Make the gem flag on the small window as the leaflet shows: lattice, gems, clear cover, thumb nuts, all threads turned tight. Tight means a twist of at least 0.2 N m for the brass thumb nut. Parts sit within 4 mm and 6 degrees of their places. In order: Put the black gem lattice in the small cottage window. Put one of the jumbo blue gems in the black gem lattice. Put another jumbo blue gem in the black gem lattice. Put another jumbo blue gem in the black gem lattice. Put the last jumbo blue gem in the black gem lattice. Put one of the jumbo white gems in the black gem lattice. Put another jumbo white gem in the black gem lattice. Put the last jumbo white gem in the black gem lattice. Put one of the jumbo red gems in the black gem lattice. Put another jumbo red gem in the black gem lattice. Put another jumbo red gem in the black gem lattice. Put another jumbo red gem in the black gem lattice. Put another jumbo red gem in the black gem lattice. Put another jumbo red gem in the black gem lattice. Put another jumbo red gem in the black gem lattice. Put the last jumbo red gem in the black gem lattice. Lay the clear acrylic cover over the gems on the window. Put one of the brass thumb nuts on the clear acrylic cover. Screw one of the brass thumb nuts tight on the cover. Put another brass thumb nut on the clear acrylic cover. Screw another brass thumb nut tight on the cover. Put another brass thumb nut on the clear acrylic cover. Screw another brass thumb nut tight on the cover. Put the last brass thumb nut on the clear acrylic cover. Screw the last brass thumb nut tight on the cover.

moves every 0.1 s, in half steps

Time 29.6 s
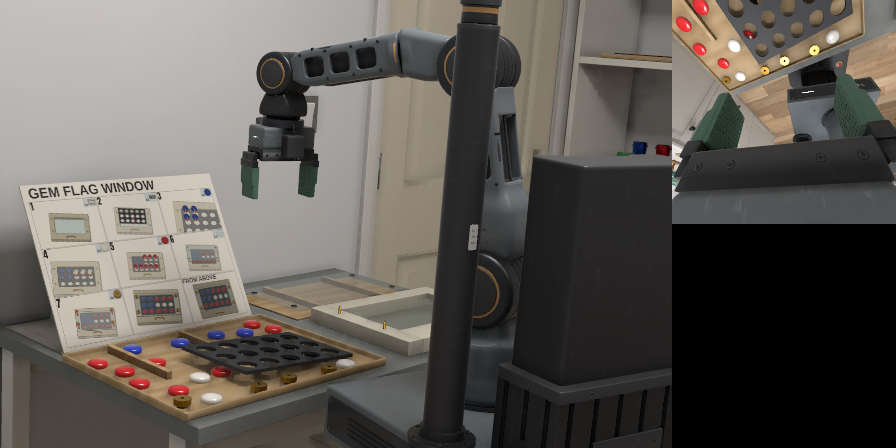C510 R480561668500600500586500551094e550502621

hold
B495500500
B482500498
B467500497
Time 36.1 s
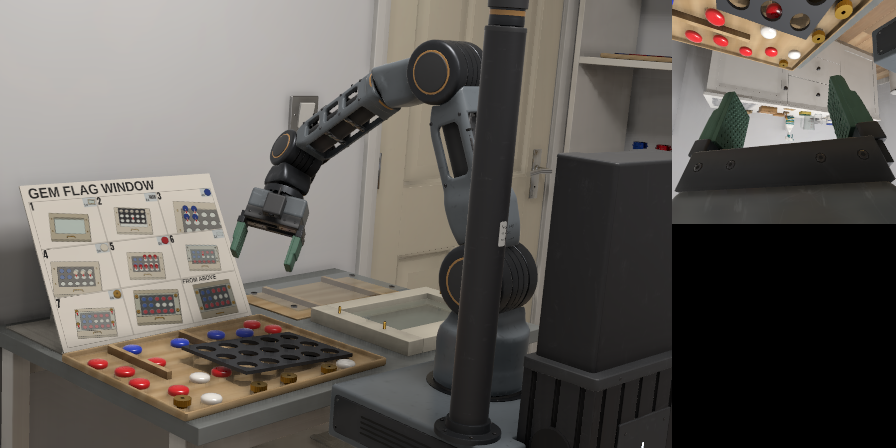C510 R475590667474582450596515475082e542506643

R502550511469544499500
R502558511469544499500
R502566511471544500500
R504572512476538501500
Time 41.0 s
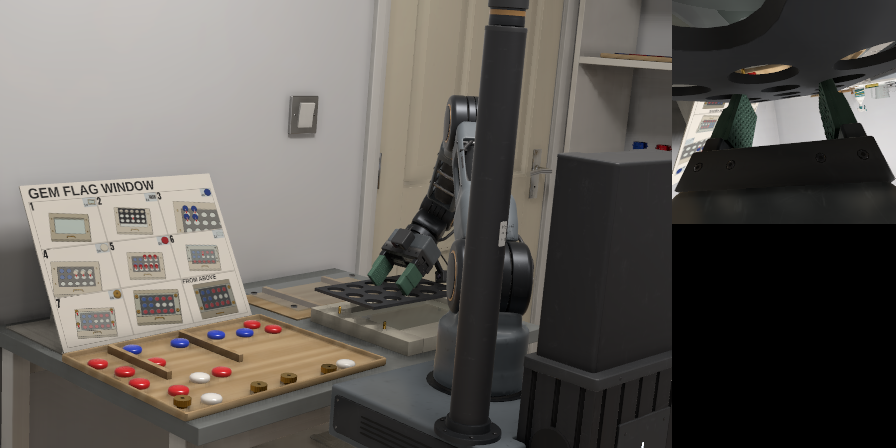C510 R534611731448570452567500426065e560528684

R515500517
hold
R500500500
hold
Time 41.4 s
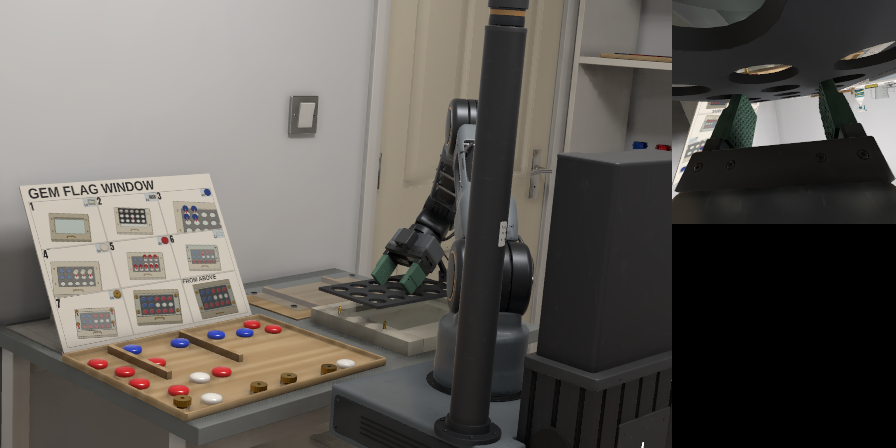C510 R535611732448571452567500426065e561529685

hold
hold
R508502510502500501500
R517506521501500503500
R528512533501500506500
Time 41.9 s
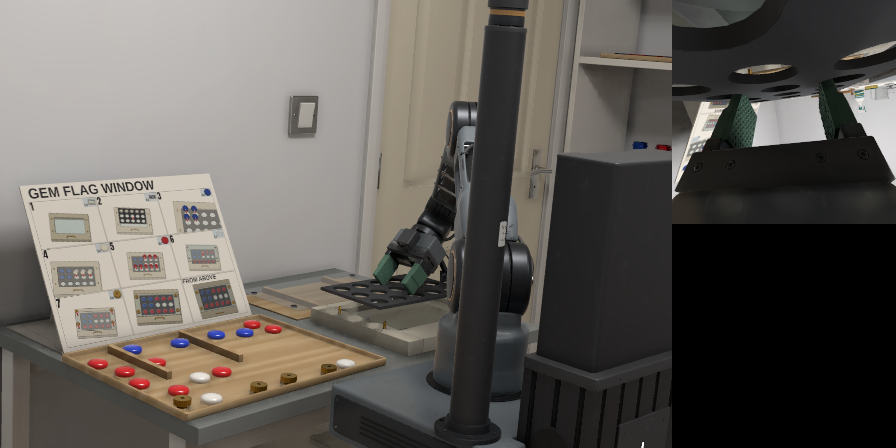C510 R537612735447570453567501426065e562531687

R533516541503500507500
R534520539503500507500
R529524532
R521526519501500503500
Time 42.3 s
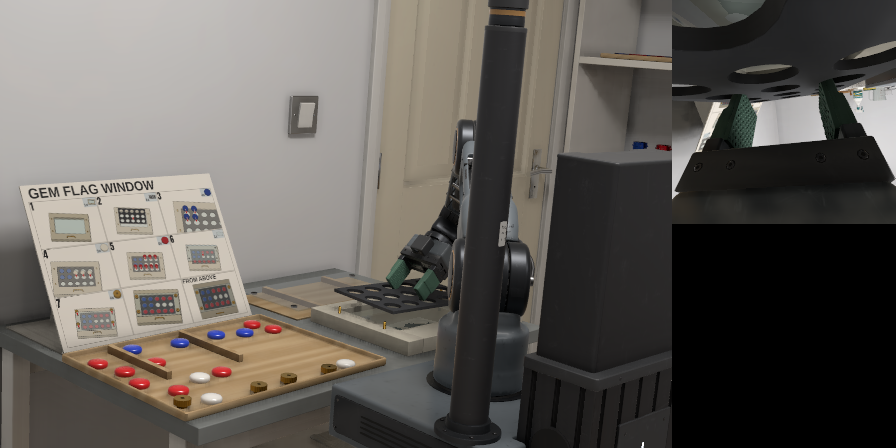C510 R544616742444569453567505426065e566540692

R513526509
R508516503
R503504499
hold
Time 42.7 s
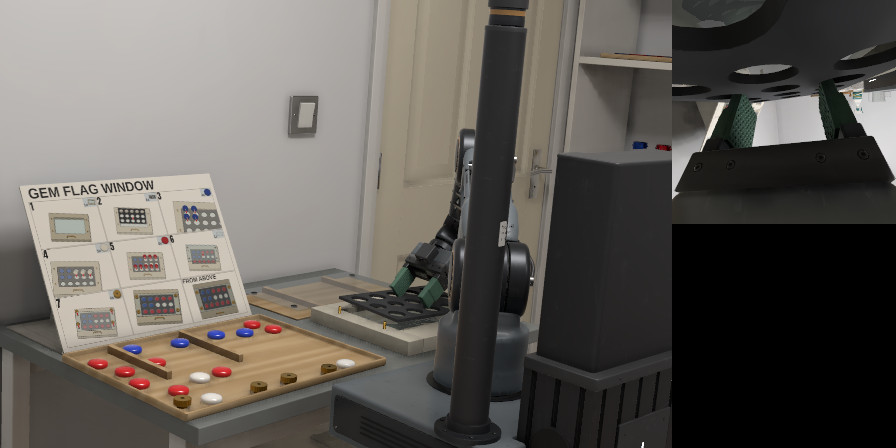C510 R546619744444568454567505426065e567543694

hold
R500500500
R500504500
R500508500
R503510499
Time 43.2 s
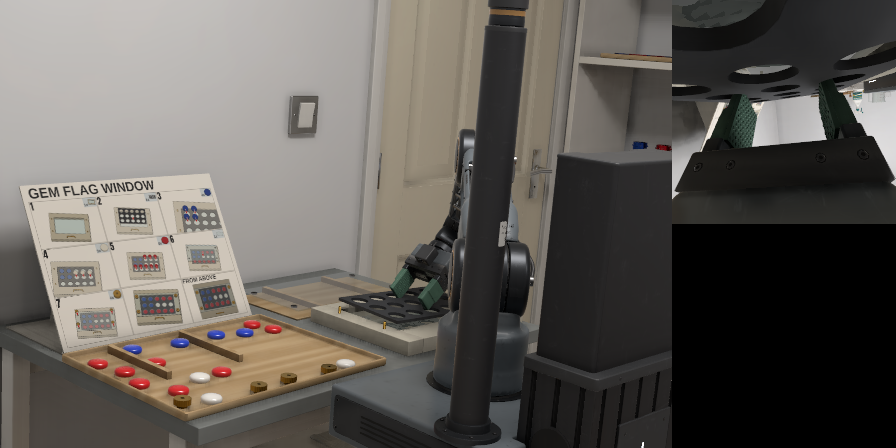C510 R546620744444568454567505426065e567543694

R504508501
R507506500
R507504500
R506506499501500498500
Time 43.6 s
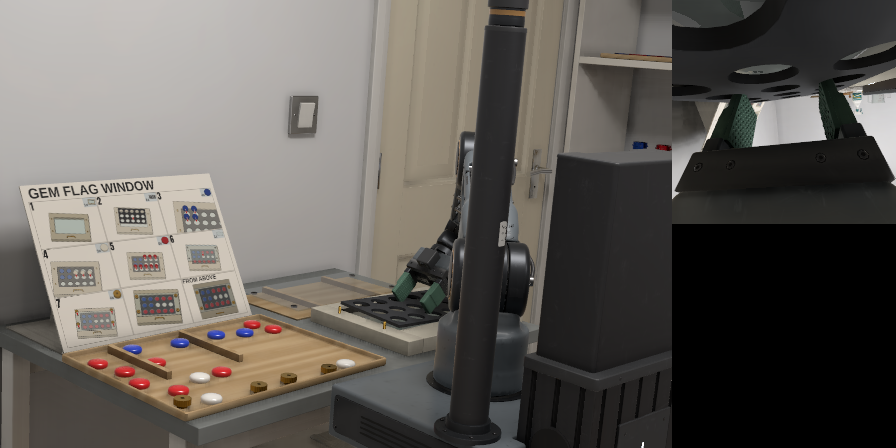C510 R547622743444568454567505426065e568544695

R503510499499500497500
R500510500499500494500
R497510501497500493500
R497510501498500492500
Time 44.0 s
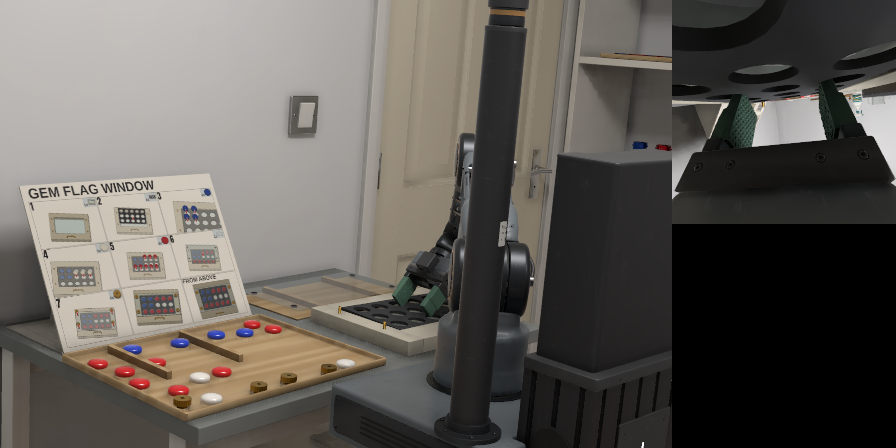C510 R547624743446570453567502426065e567545695

R497510501
R497504501499500497500
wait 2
R500502500500500500515
hold
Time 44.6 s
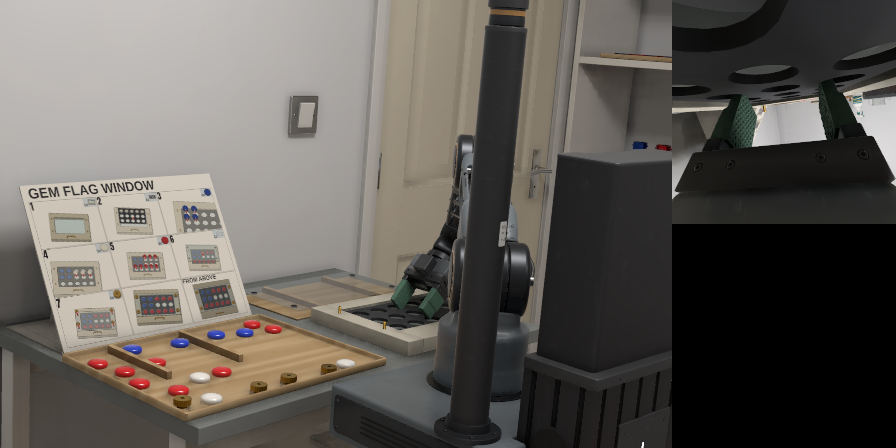C510 R547626744448571453568500426065e567545696

hold
hold
hold
hold
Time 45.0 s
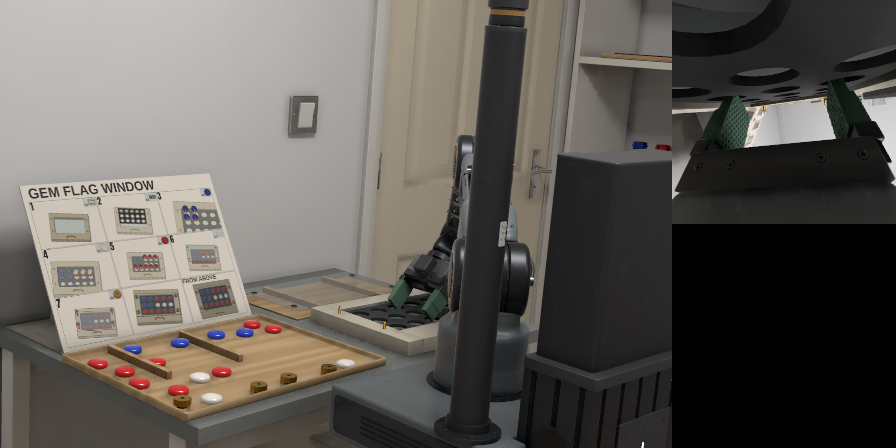C510 R547626744448571453568500426080e567546696

R500496500
R498482499
R493466496501498498500
R471456486509494494500
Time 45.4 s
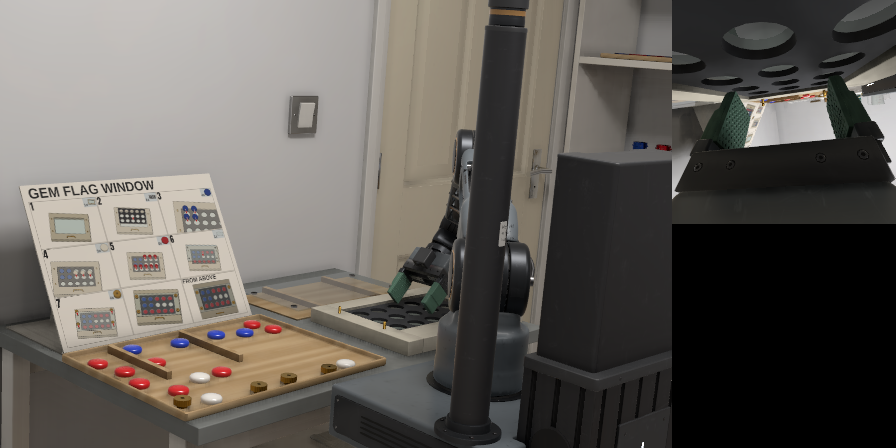C510 R546621743449572453568500427080e566543694

R444454475516488491463
R417470459522482486500
R396492450528478483500
R385502445532476481500
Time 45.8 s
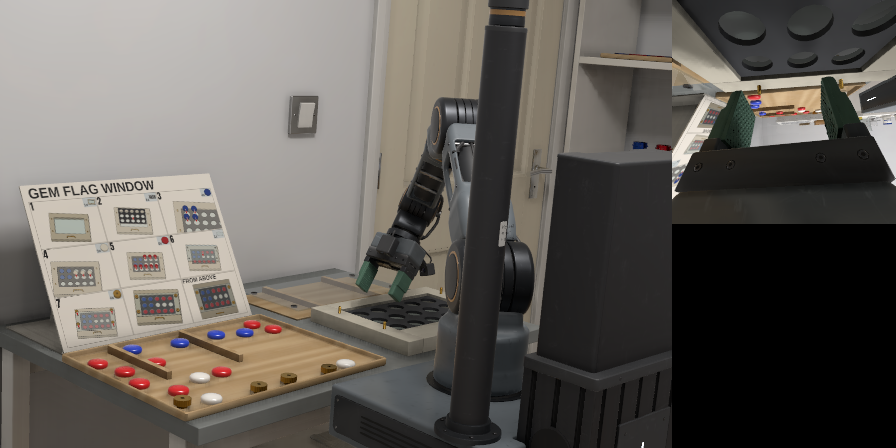C510 R526616734464585461578504438064e555529685

R386502444532476481500
R385502445532476481500
R384502447532476481500
R386502448531476482500
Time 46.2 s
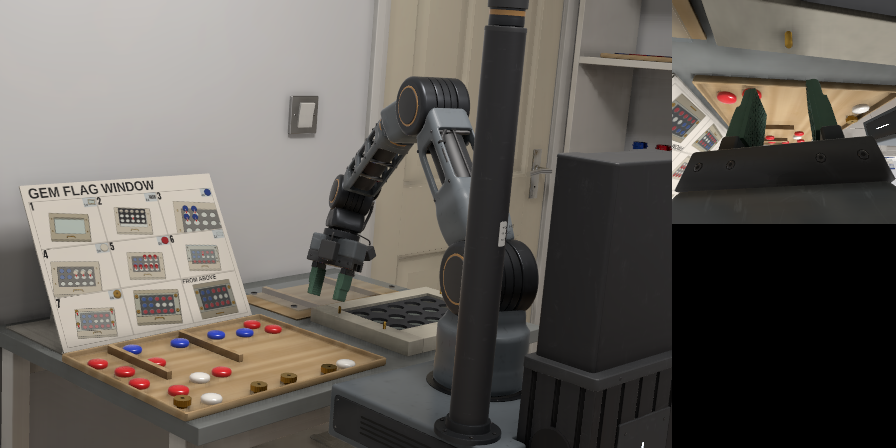C510 R501617723484596478589505454043e541521672

R387502446531476482500
R386506448529476481500
R391512451527478484500
R408524458519486489500
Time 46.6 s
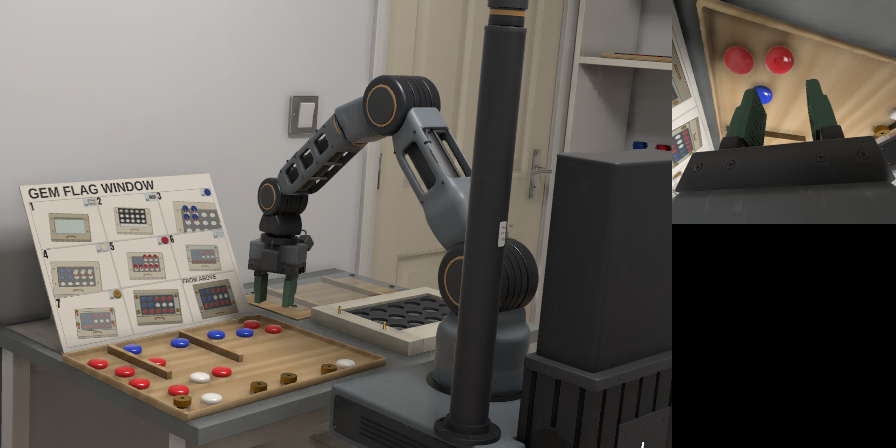C510 R477619712498600497595501470043e527521663

R427536466512492493500
R451538477504496498500
R468530486
R486516493
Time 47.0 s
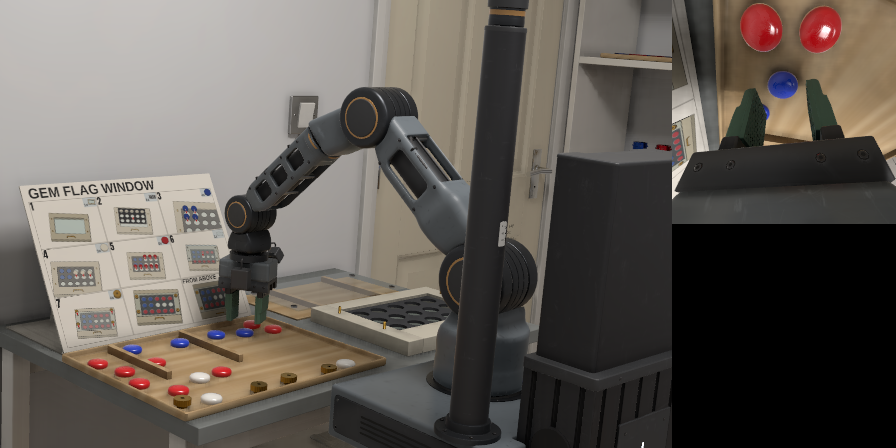C510 R467626708501600500596499472043e519526662

R495506497
hold
hold
R502512501
R503522502
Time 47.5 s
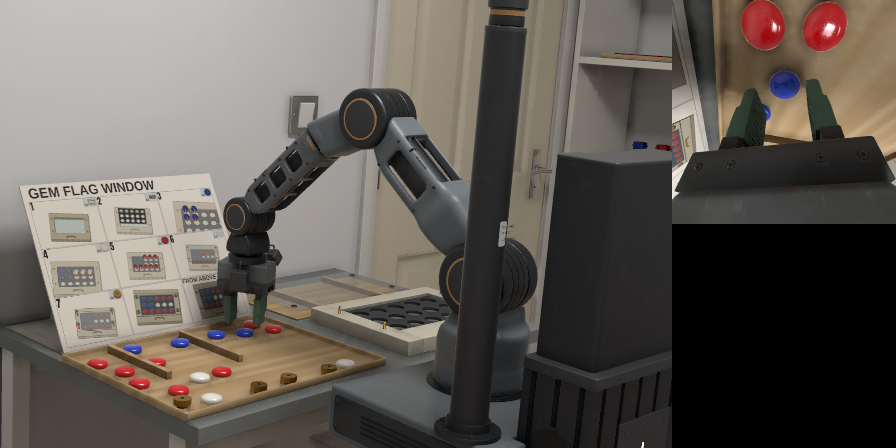C510 R467627708500600500596500472043e518527663

R502526501
R502522501
R500514500
hold
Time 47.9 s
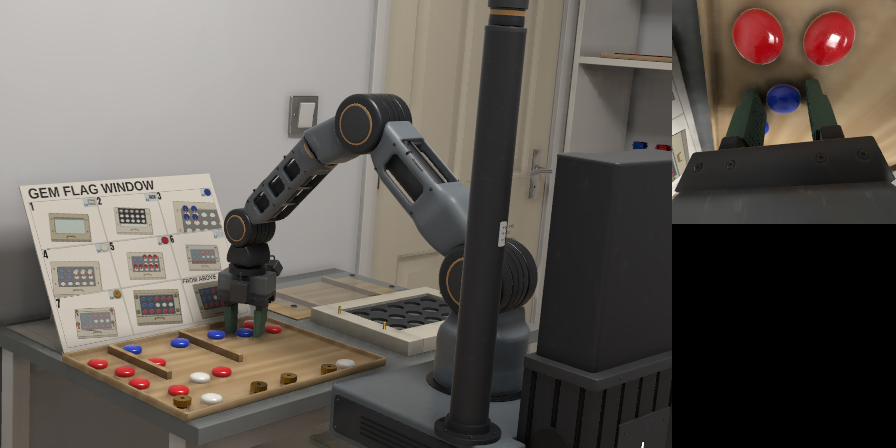C510 R468632708500600500596500472043e517529664

hold
R500498500500500500483
hold
R500500500
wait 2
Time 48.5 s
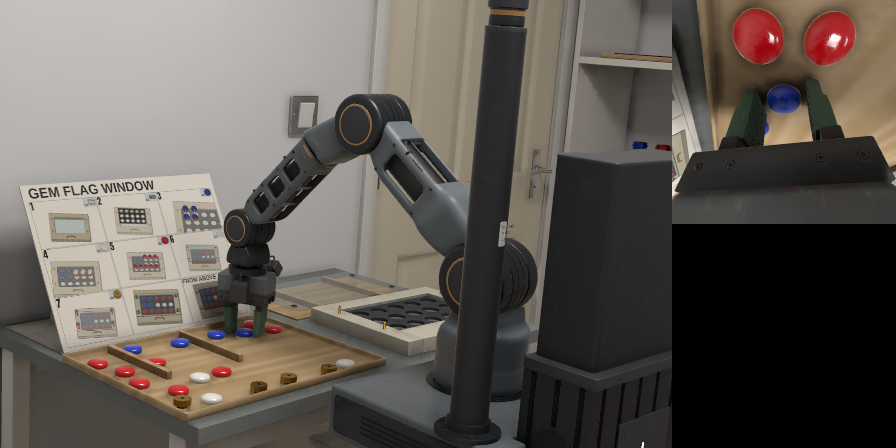C510 R467632708500600500596500472042e517529664

hold
hold
hold
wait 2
R500486500
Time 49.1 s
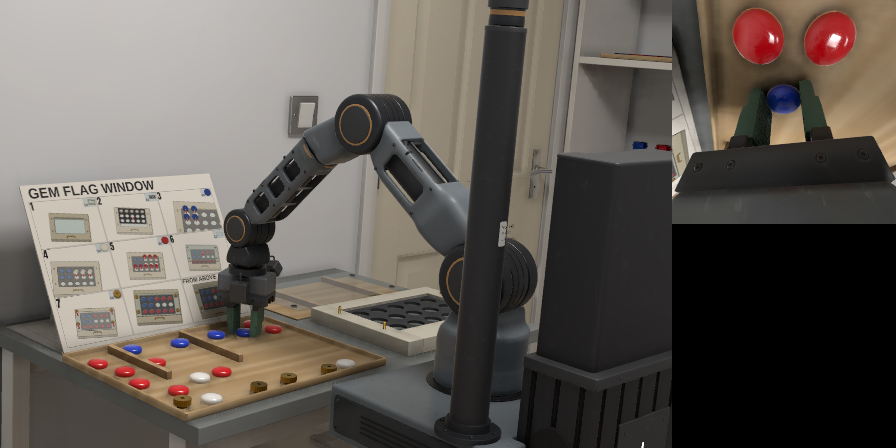C510 R467632708500600500596500472031e517529664

R502468501
R505446503502502501500
R516436508500504500500
R542444523500512500500
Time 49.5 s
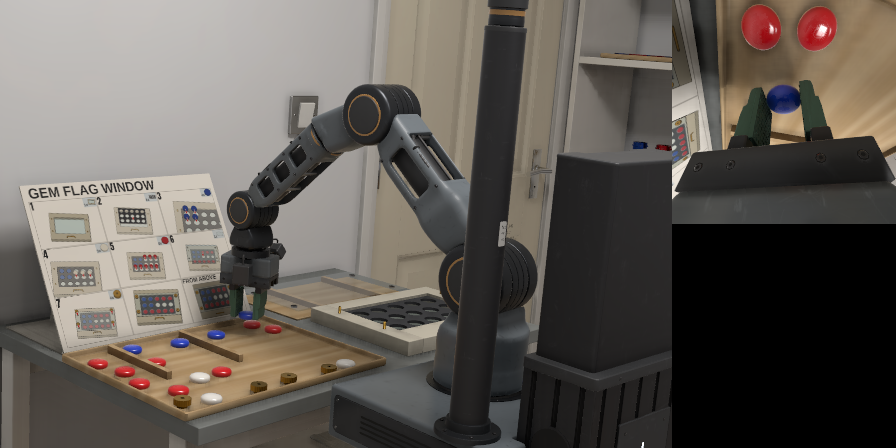C510 R469622709500600500596500471031e521524661

R568462538500520500500
R590482553500528500500
R599494556498530499500
R604500560500532500500
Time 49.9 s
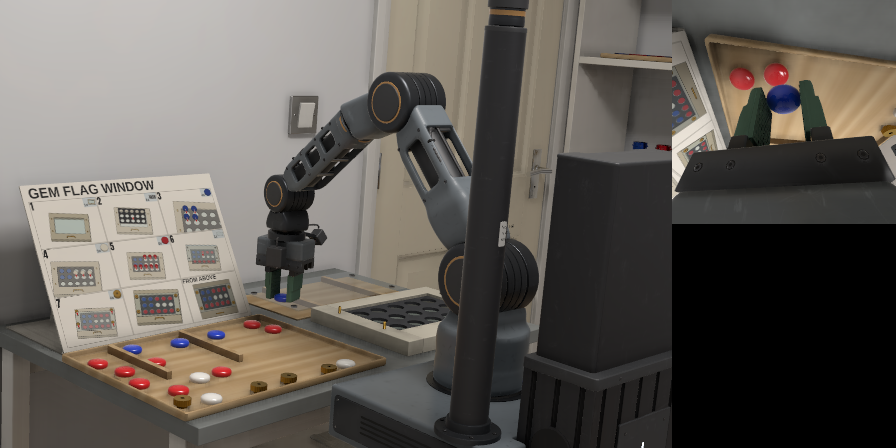C510 R487617718500600500589500454031e530519664

R606500561500532500500
R604500560501530498500
R601504557501530498500
R591510551500524500500
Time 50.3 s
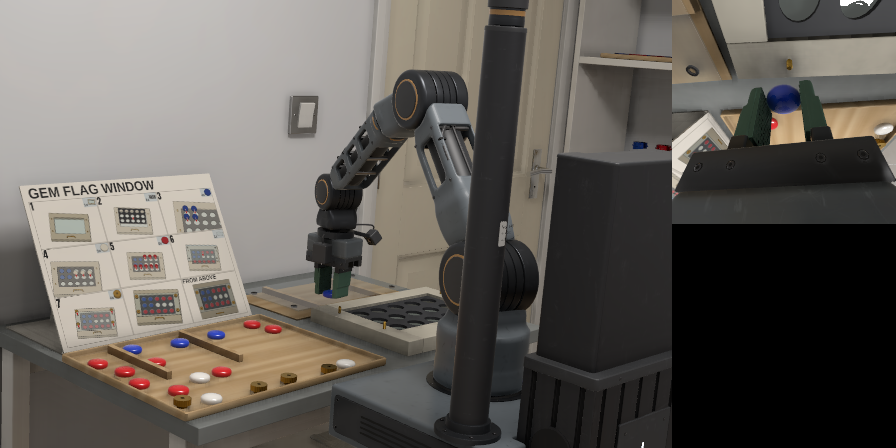C510 R510617731499600500575500434031e540518668

R575516543500518500500
R552520530501510498500
R531520518501504498500
R515512510
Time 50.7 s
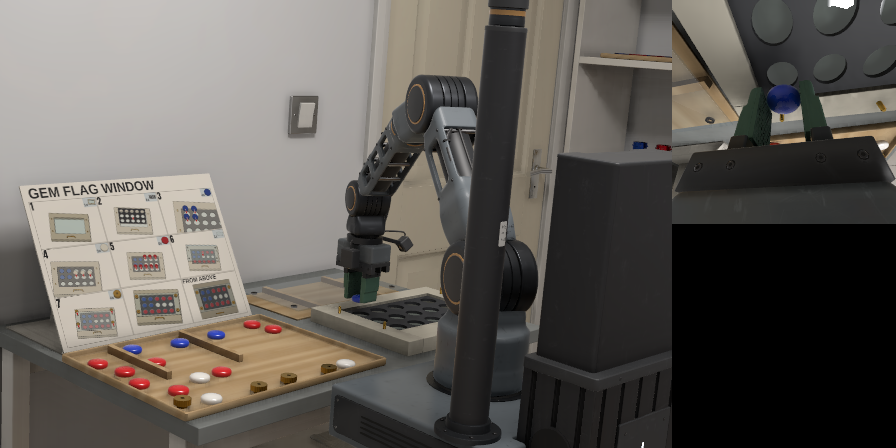C510 R522621737500600500569500428031e544520673

hold
hold
R498500499
hold
hold
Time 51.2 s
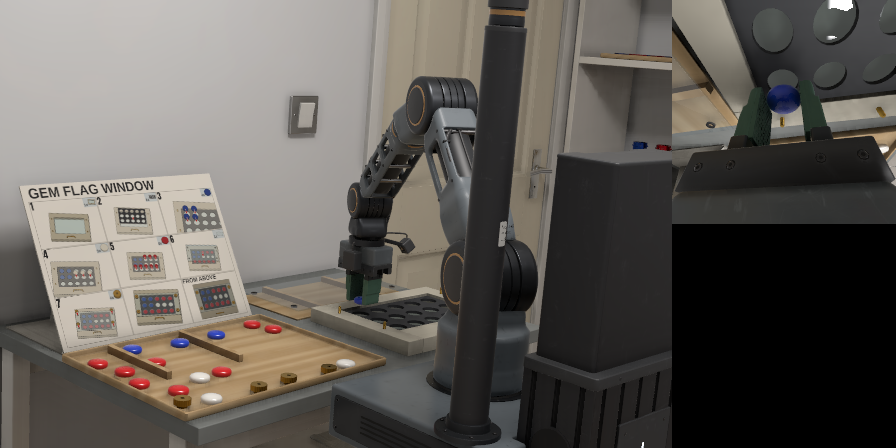C510 R522621738500600500569500428031e544521674

R498514499
R497528501
R497530501
R499522502500502500510
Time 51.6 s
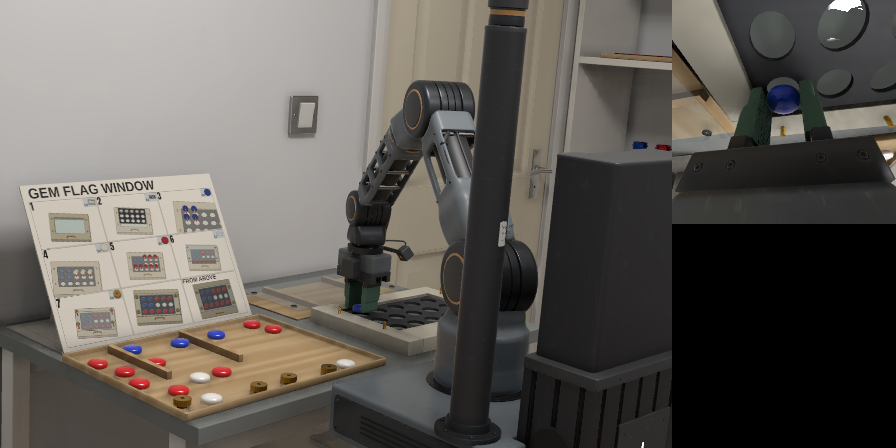C510 R522626738500600500569500428031e543523676

R500512500500502500505
hold
hold
hold
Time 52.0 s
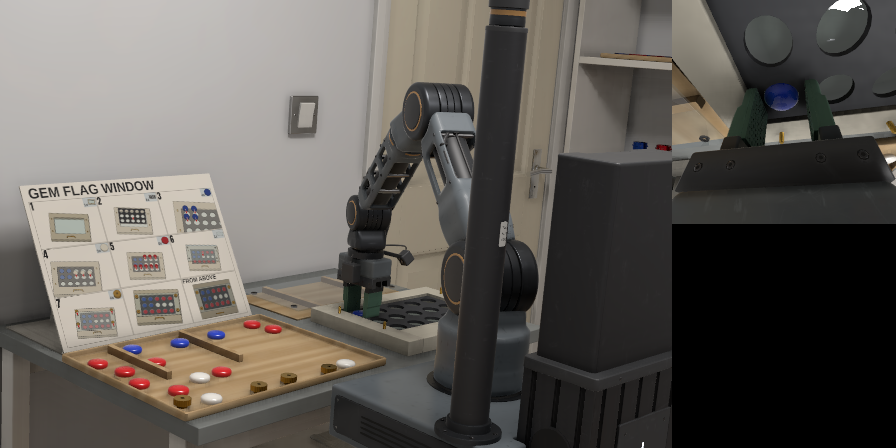C510 R522627738500600500569500427040e543523676

hold
hold
hold
R498484499
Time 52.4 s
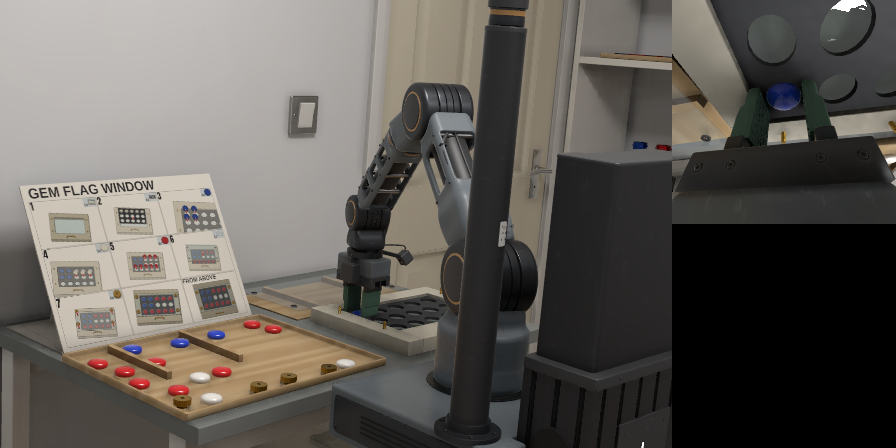C510 R522627738500600500569500427036e543523676

R492466497500498500500
R473450487500490500500
R447448472500480500507
R418466453500470500500
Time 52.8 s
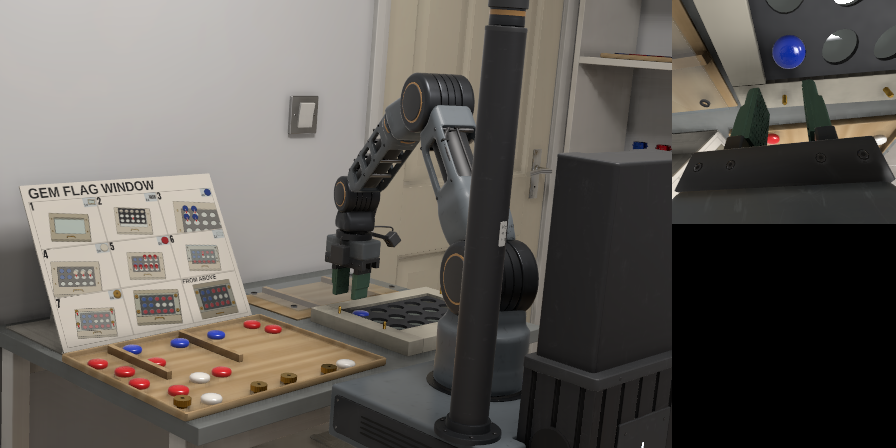C510 R514617734500600500576500435036e542519671

R396488440500464500500
R384500435500460500500
R383502434500460500500
R384500435499460502500
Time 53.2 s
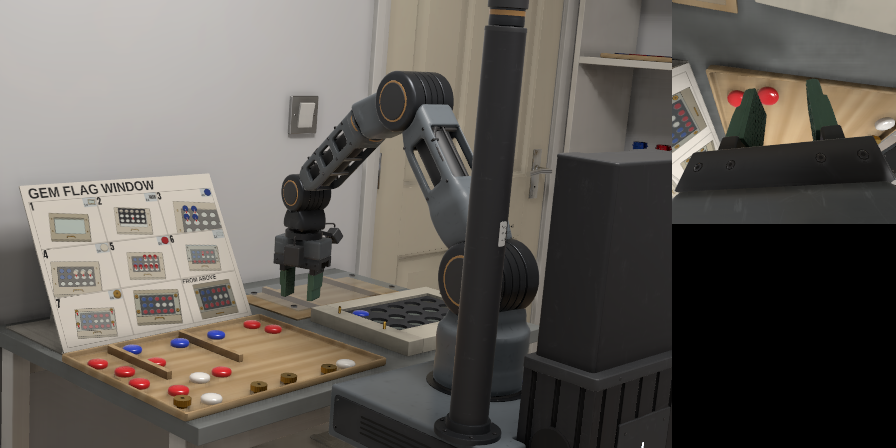C510 R489617720500600501591500460043e532519665

R383500437499460502500
R384504435500462500500
R389512439500466500500
R407526448499474502500
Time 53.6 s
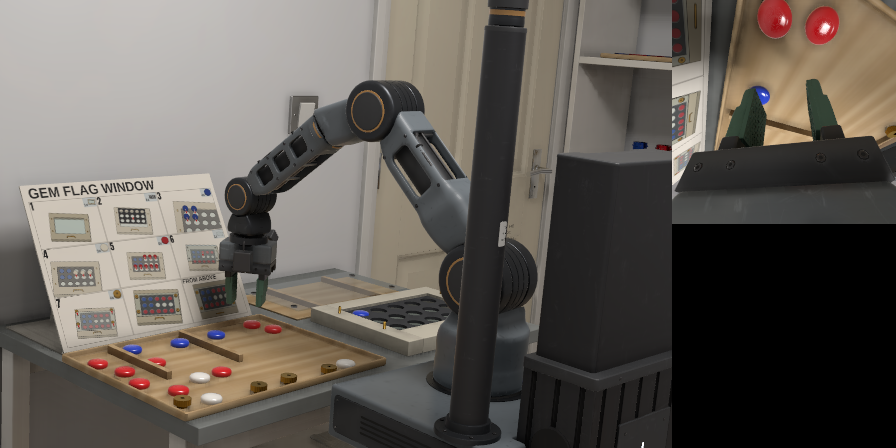C510 R465618707500600501599500485043e521523660

R427536461499484502500
R448538473
R468532483
R486518493
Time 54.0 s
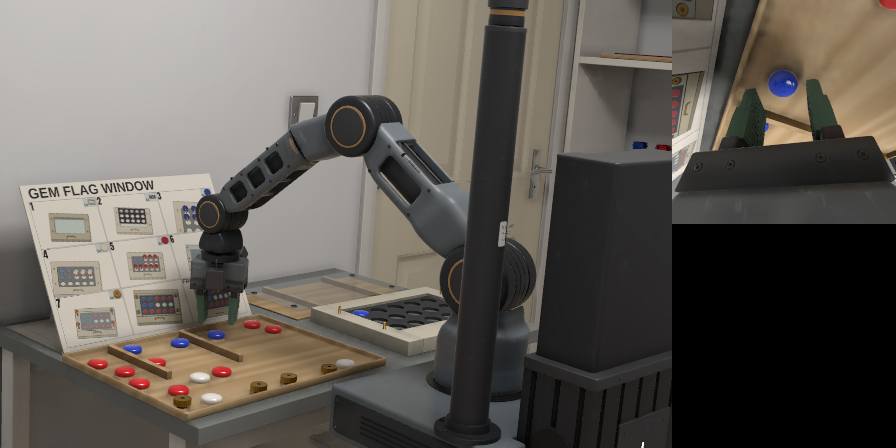C510 R455625702500600500600500490043e513529660

hold
R500500500
hold
R500502500
R502512501
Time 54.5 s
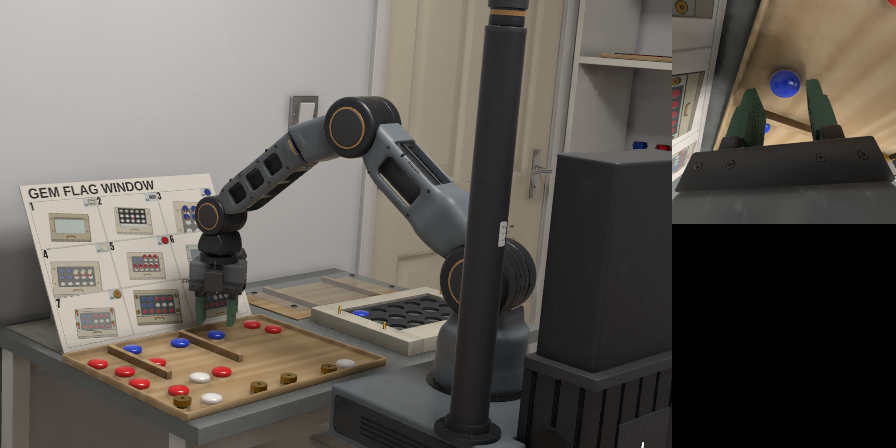C510 R455626702500600500599500490043e512530660

R502524501
R502528501
R500524500
R500514500
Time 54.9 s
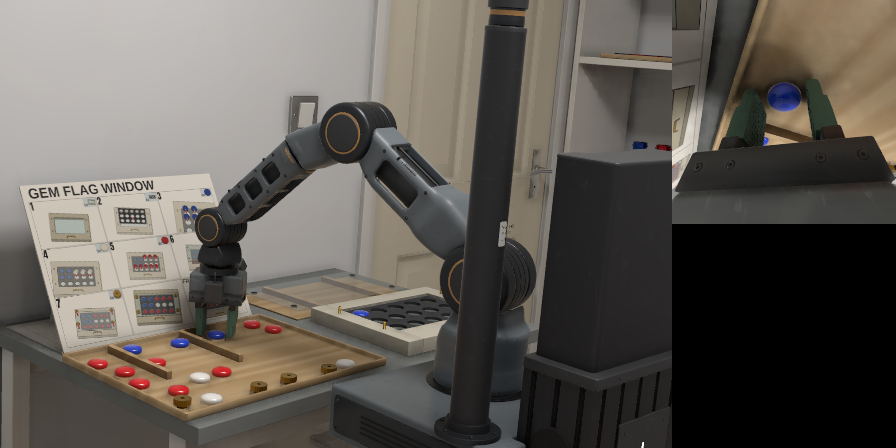C510 R455631702500600500599500490043e511532661

hold
hold
R501500498500500500483
hold
R500500500
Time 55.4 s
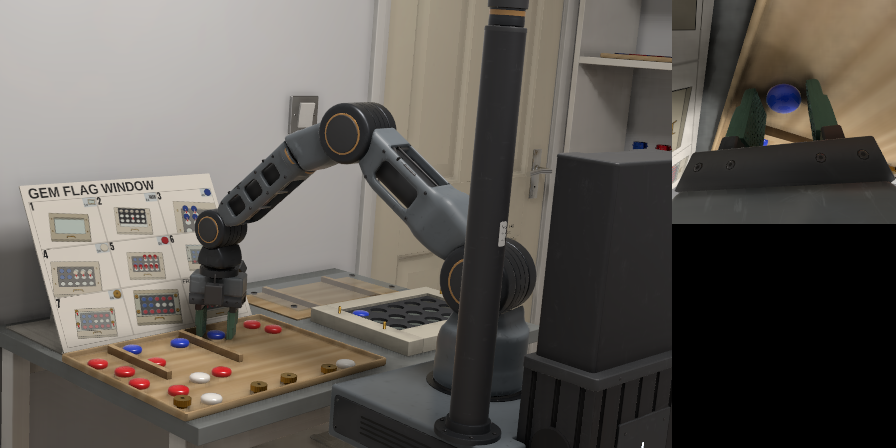C510 R455632702500600500599500490043e511532661

hold
hold
hold
hold
hold
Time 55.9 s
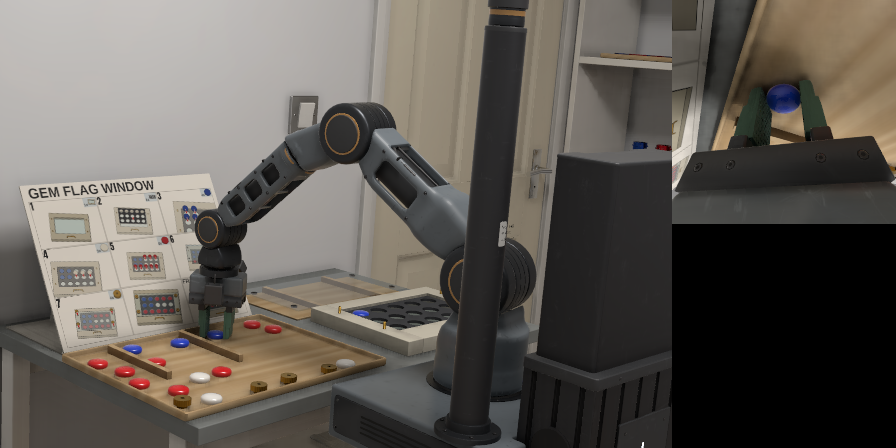C510 R455632702500600500599500490031e511532661

R500482500
R502462501
R510440507500498500500
R523430515500494500500
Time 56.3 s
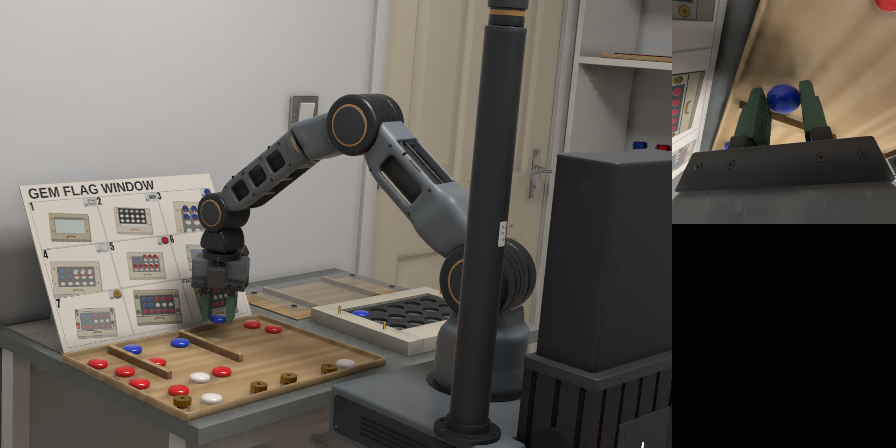C510 R456622703499600500600501491031e513529660

R556446535498488499500
R587470553498482499500
R607488566500478500500
R615496569500476500500
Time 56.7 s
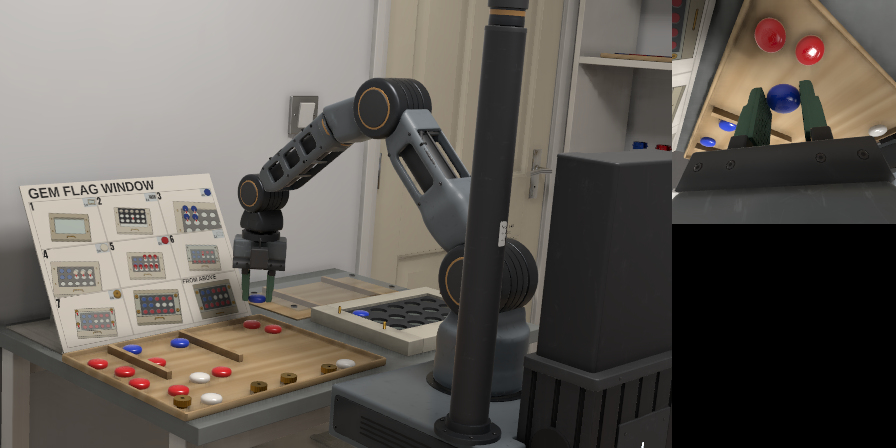C510 R475616714499600500600501505031e524522662

R615500569501476498500
R614500571501476498500
R614500571501476498500
R615500569500476500500
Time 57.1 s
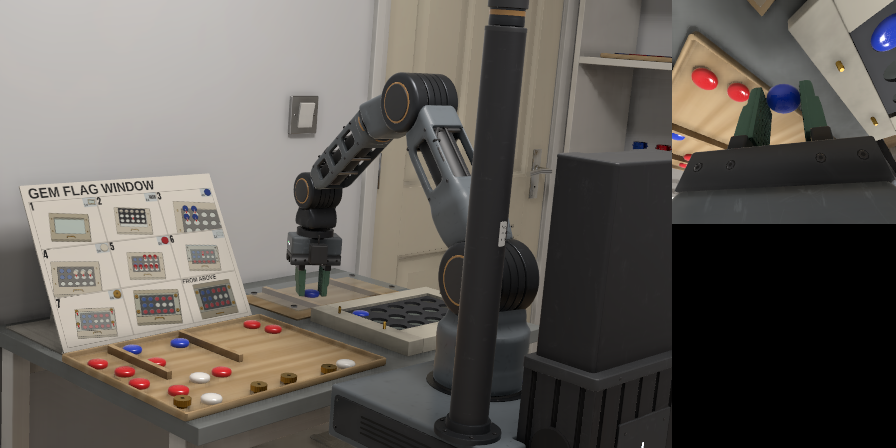C510 R500616729500600500597500523031e535519667

R617500570500476500500
R615502569501476498500
R604510564501478498500
R589516557501484498500
